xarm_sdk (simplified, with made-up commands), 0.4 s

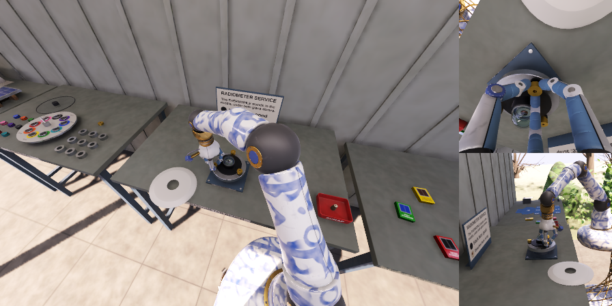R 432 370 88, 6 -11 -99, 94 35 1, 18, tips 0 -17 146, 14 7 146, -16 9 146. Base. Head 17 48. Camera 15 174 673, 64 19 -74, 29 -96 0
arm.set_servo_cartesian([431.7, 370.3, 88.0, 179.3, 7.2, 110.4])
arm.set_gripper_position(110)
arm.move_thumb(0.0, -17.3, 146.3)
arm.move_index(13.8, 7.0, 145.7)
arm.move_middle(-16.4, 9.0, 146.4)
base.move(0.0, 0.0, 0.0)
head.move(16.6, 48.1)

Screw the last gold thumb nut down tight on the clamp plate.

arm.set_servo_cartesian([432.4, 369.6, 88.2, 173.3, 4.0, 56.3])
arm.set_gripper_position(20)
arm.move_thumb(0.0, -6.6, 141.5)
arm.move_index(-0.1, 2.4, 139.1)
arm.move_middle(-4.1, 0.1, 139.2)
head.move(16.5, 48.1)
